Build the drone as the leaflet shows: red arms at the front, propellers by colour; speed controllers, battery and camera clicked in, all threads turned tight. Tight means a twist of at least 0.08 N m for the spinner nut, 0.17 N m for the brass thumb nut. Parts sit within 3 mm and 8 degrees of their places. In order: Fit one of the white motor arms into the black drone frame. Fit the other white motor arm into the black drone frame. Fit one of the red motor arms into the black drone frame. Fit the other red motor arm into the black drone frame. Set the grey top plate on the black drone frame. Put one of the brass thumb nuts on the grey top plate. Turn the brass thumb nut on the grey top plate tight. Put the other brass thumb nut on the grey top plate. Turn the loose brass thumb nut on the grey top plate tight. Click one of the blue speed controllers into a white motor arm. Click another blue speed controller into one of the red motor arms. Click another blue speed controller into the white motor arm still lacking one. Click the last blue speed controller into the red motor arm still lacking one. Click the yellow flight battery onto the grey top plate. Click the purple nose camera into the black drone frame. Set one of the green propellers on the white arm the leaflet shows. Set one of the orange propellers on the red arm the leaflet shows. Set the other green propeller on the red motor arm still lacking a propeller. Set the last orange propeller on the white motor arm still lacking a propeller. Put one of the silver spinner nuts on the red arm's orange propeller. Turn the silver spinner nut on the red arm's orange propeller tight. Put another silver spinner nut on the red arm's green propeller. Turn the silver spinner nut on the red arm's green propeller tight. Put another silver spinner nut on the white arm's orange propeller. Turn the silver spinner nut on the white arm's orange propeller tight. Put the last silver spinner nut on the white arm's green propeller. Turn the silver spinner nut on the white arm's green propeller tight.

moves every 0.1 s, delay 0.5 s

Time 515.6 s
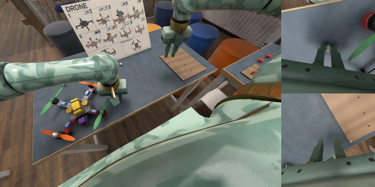C560 R537580353500600501599500512026e602518321 L473606303501600499401501488016e409538270 E471560

L490454481499493500500e489465483
L486460474499493500500e485467479
L482473466499493501500e478476474
L479489462499493501500
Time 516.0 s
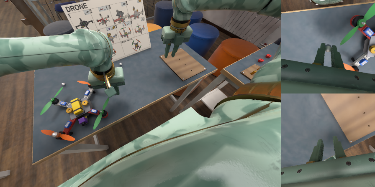C560 R537580353500600501599500512026e602518321 L472587302501600500402501481016e408525269 E471560

L482513468499493500500
L488534477499493500500
L494540487499495500500
L498533495500497500500
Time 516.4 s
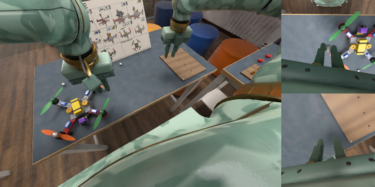C560 R537580353500600501599500512026e602518321 L467569293501600500404501471016e403510262 E471560

L500519498
hold
hold
hold
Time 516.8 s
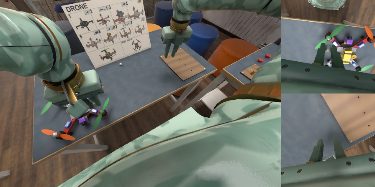C560 R537580353500600501599500512026e602518321 L461577281501600499408500462016e395510255 E471560

L500501500
L500503501
L501504501
L501505501
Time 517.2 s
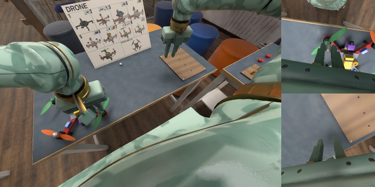C560 R537580353500600501599500512026e602518321 L461584280501600500408500460016e393516256 E471560

L501505500
L500505500
L500505500
L500505500
L500504500
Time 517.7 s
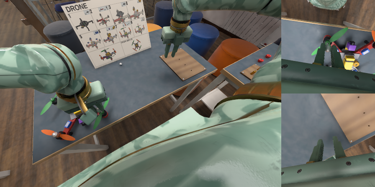C560 R537580353500600501599500512026e602518321 L461585281501600500408500460016e394516256 E471560

L500504500
L500505499
L500505499
L500505499e499508501
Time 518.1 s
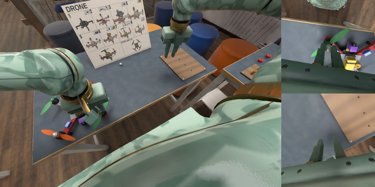C560 R537580353500600501599500512026e602518321 L461588281501600500408500460016e394518257 E471560

L500506500
L500500500
hold
hold
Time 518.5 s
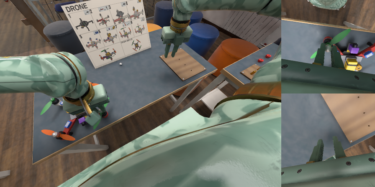C560 R537580353500600501599500512026e602518321 L461590281501600500408500461016e394520257 E471560

hold
hold
hold
L500500500500508500504
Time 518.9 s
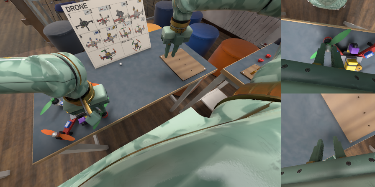C560 R537580353500600501599500512026e602518321 L461590281501600500408500461016e394521257 E471560

L500500500500520500500
L500500500500536500500
L500500500500549500500
L500500500500556500500
L500500500501557500500e498522500
L500500500501557500500
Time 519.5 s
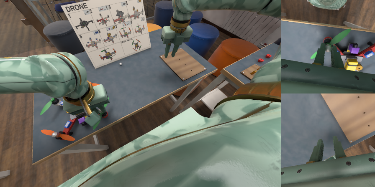C560 R537580353500600501599500512026e602518321 L461590281501600500407500464017e393521257 E471560

L500500500500557500500
L500500500500557500500e499523499
L500500500500557500500
L500500500500557500500
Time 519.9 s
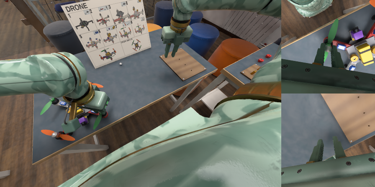C560 R537580353500600501599500512026e602518321 L461590281501600499404501528017e393527258 E471560

L500500500501555500500e502522499
L500500500501542500500
L500500500500528500500
L500500500500520500500
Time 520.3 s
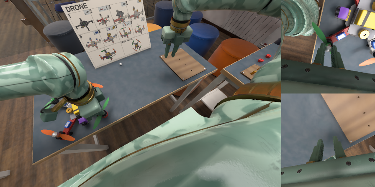C560 R537580353500600501599500512026e602518321 L461590281501600499456501590017e392536257 E471560

L500500500500519500500
L500500500500519500500
L500500500500521500500e502512499
L500500500500534500500
